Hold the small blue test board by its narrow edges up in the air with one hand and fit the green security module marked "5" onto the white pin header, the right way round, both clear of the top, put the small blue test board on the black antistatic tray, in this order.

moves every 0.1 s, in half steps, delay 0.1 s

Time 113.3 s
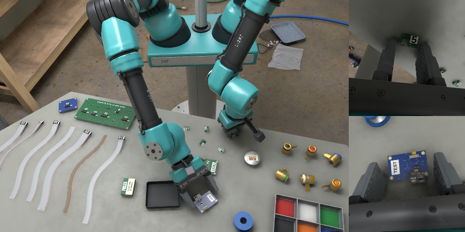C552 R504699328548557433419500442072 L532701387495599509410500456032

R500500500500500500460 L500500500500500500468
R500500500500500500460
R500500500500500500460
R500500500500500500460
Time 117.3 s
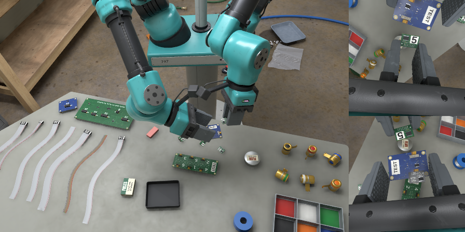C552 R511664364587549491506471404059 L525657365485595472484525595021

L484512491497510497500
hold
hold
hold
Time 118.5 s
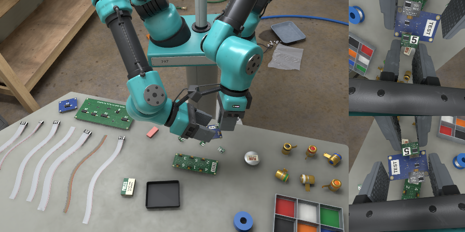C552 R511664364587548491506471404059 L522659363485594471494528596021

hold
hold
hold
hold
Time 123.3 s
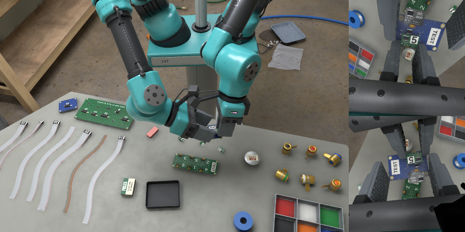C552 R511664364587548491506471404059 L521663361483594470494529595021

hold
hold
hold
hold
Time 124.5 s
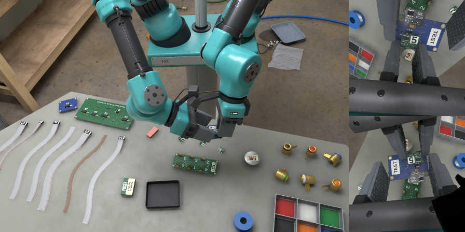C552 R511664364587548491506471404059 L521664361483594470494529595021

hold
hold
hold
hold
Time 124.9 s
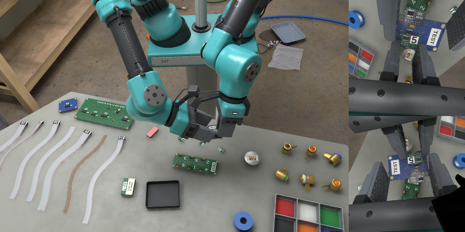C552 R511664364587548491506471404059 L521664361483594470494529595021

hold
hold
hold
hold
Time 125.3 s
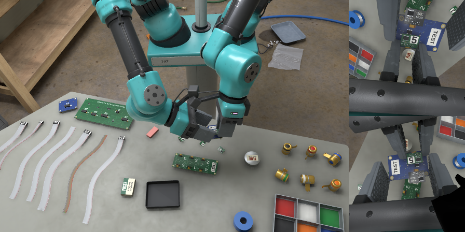C552 R511664364587548491506471404059 L521664361483594470494529595021

hold
hold
hold
hold
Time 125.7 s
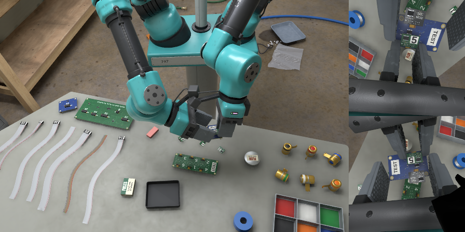C552 R511664364587548491506471404059 L521664361483594470494529595021

hold
hold
hold
hold
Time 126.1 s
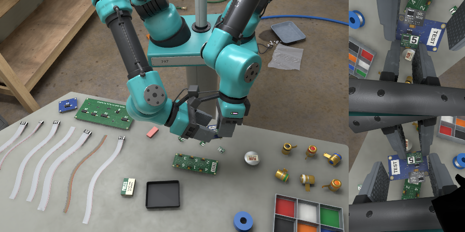C552 R511664364587548491506471404059 L521664361483594470494529595021

hold
hold
hold
hold
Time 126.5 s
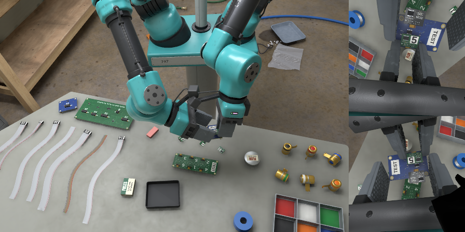C552 R511664364587548491506471404059 L521664361483594470494529595021

hold
hold
hold
hold
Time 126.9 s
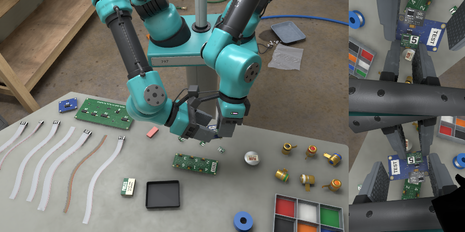C552 R511664364587548491506471404059 L521664361483594470494529595021

hold
hold
hold
hold
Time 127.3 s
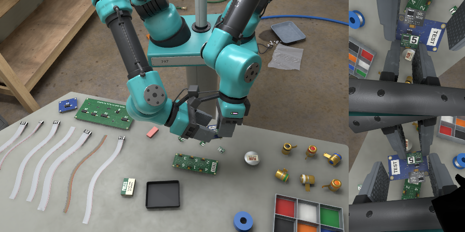C552 R511664364587548491506471404059 L521664361483594470494529595021

hold
hold
hold
hold
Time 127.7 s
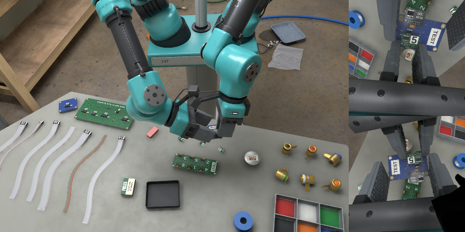C552 R511664364587548491506471404059 L521664361483594470494529595021

hold
hold
hold
hold
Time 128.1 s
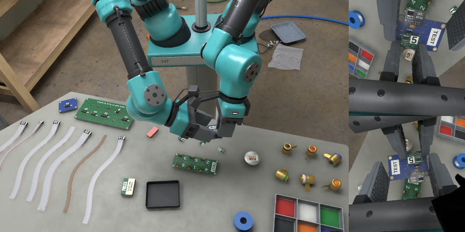C552 R511664364587548491506471404059 L521664361483594470494529595021

hold
hold
L500500500500500500510
L500500500500500500507
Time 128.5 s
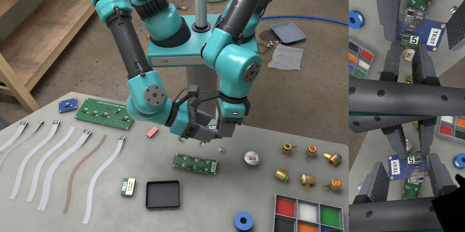C552 R511664364587548491506471404059 L521664361483594470494529595021

hold
hold
hold
hold
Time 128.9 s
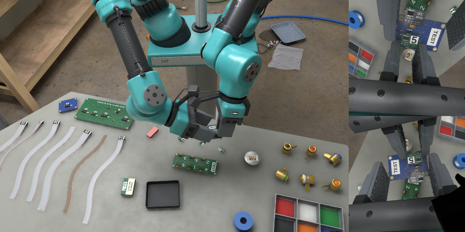C552 R511664364587548491506471404059 L521664361483594470494529595023

hold
hold
L504496500
L510488505
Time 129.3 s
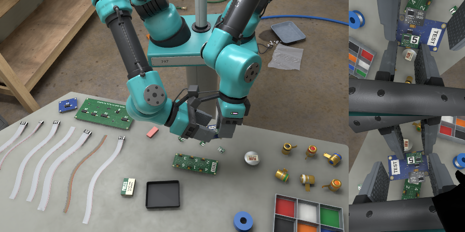C552 R510664364587548491506471404059 L521663361483594470494529595028

L520484507503496501500
L529488508508490505500
L533498509517480511500
L530508512528472517500
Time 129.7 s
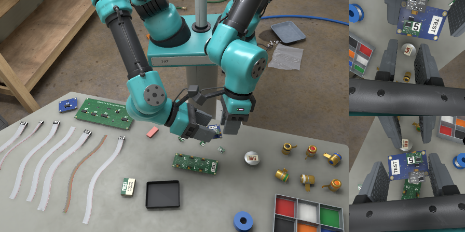C552 R511664364587548491506471404059 L526661362482595473488525596028

L524512512534468523500
L516512513537466529500
L511512513539464535500
L505512513540466538500
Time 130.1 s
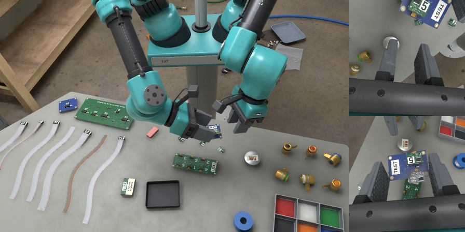C552 R511664364587548491506471404059 L530663365468594491463496593028

L502510510539470541500
L498506507535472542500
L495506504534474545500
L493502503535474547500
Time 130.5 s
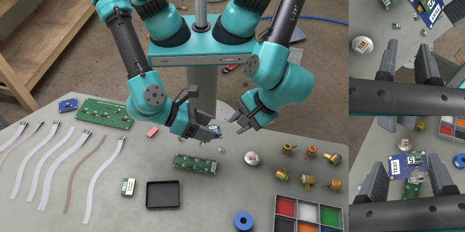C552 R511664364587548491506471404059 L530665367441581505450459576028

L492502501533474549500
L491500499530476553500
L490498495528476551500
L491498493528476551500
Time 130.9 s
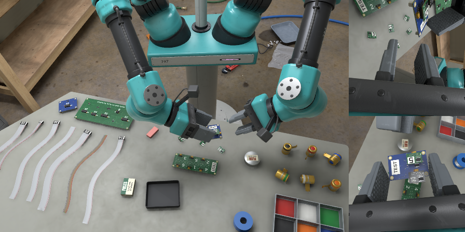C552 R511664364587548491506471404059 L528665367415552507459426554028

L490496491526476552500
L488496490523478549500
L484496491520480542500
L481500490514484531500
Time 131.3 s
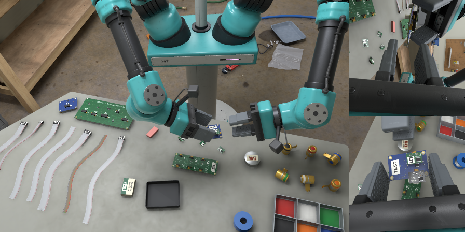C552 R511664364587548491506471404059 L525664365402518497482408534028

L485502493509490518500
L491502499
L498500501501500502500
hold
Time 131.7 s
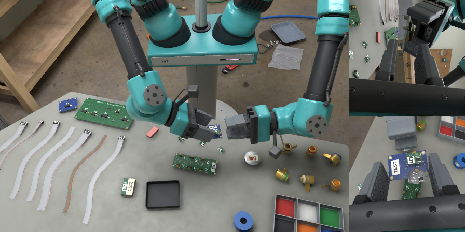C552 R511664364587548491506471404059 L523664364401507492491404528028

L500500500
hold
hold
hold
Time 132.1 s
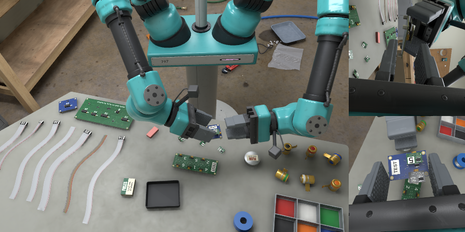C552 R511664364587548491506471404059 L523664363401506492492404528028

hold
hold
hold
hold
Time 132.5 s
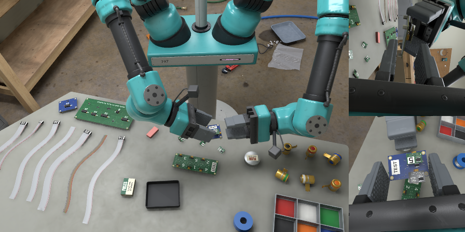C552 R510664364587548491506471404059 L522664364401506492492404528028

hold
hold
hold
hold
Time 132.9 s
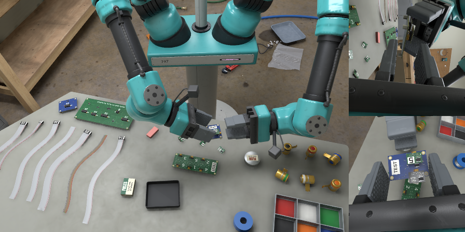C552 R510664364587548491506471404059 L522664364401506492492404528028

hold
hold
hold
hold
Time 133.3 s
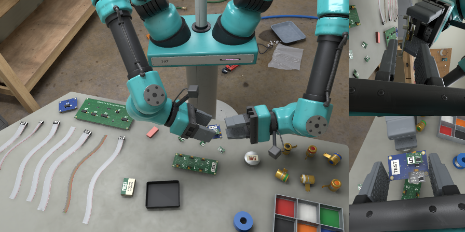C552 R510664364587548491506471404059 L522664364401506492492404528028

hold
hold
hold
hold
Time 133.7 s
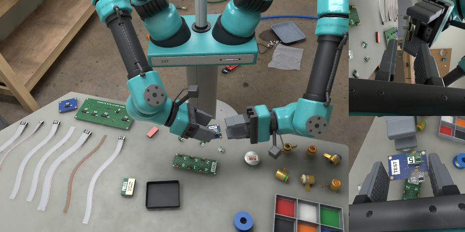C552 R510664364587548491506471404059 L522664364401506492492404528028

hold
L487500499500502500500
L475500496
L471502498500502500500
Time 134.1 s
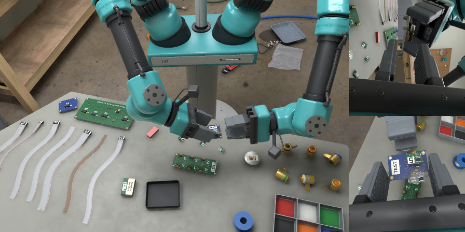C552 R511664364587548491506471404059 L520664363400506493492404528028

L478502500
L482500498
L489500498
hold
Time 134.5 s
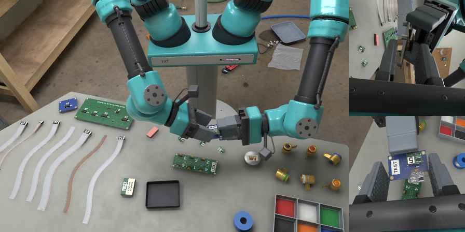C552 R511664364587548491506471404059 L516664363400506493492404528028

hold
L500500500500500500472
hold
hold
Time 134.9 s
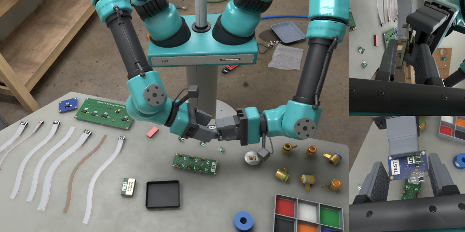C552 R511664364587548491506471404059 L516664363400506493492404528024

hold
hold
hold
hold
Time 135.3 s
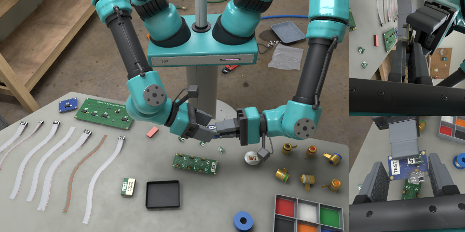C552 R510664364587548491506472404059 L516664363400506493492404528008

hold
hold
hold
hold
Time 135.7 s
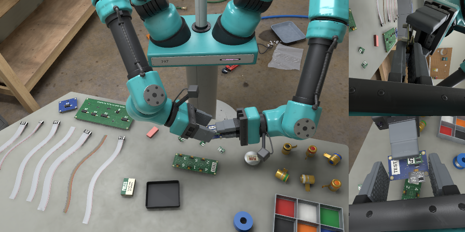C552 R510664364587548491506472404059 L516664363400506493492404528008

hold
hold
hold
hold
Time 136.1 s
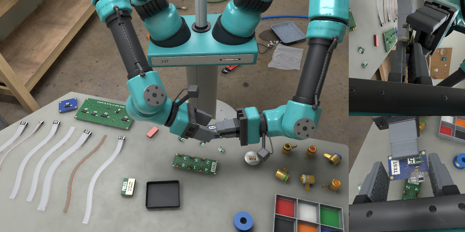C552 R511664364587548491506472404059 L516664363400506493492404528008

hold
hold
hold
hold
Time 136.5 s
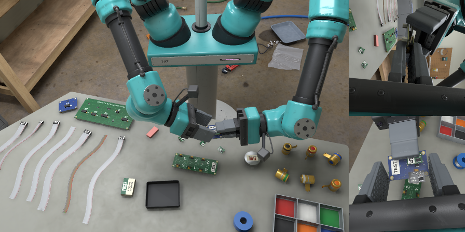C552 R511664364587548491506472404059 L516664363400506493492404528008

hold
hold
hold
hold
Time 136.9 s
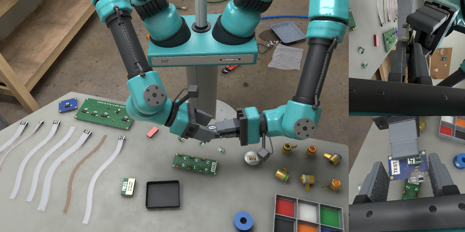C552 R511664364587548491506472404059 L516664363400506493492404528008

hold
hold
hold
hold
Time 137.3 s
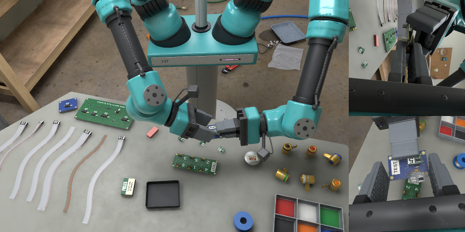C552 R511664364587548491506472404059 L516664363400506493492404528008

hold
hold
hold
hold
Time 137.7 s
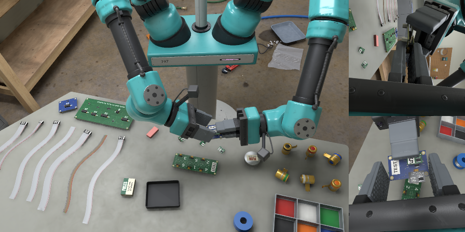C552 R511664364587548491506472404059 L516664363400506493492404528008

hold
hold
hold
hold
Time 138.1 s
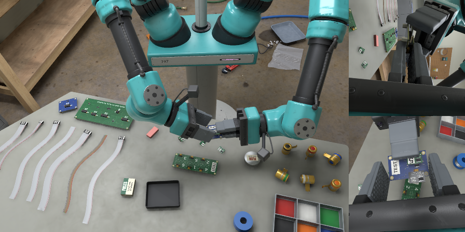C552 R511664364587548491506472404059 L516664363400506493492404528008

hold
hold
hold
hold
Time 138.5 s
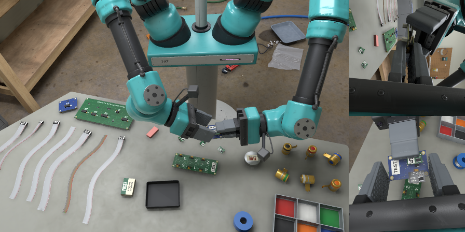C552 R511664364587548491506472404059 L516664363400506493492404528008

hold
hold
hold
hold
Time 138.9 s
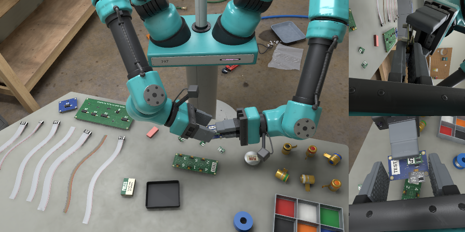C552 R511664364587548491506472404059 L516664363400506493492404528008

hold
hold
hold
hold
